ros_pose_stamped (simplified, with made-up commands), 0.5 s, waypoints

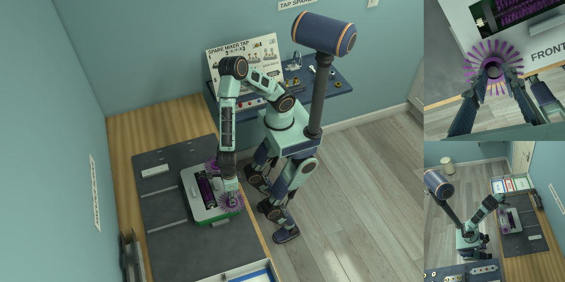R 381 272 105, 1 1 -100, -13 -99 -1, 32. Base. Camera 594 1131 1490, -13 -66 -74, -95 30 -10
pose: {position: {x: 0.3807, y: 0.2724, z: 0.1049}, orientation: {x: -0.998, y: 0.065, z: -0.003, w: 0.006}}
gripper: {position: 0.0316}
base: {forward: 0.0000, left: 0.0000, turn_left: 0.000}

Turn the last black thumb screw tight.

pose: {position: {x: 0.3806, y: 0.2730, z: 0.1030}, orientation: {x: -0.934, y: -0.358, z: -0.003, w: 0.004}}
base: {forward: 0.0000, left: 0.0001, turn_left: 0.000}
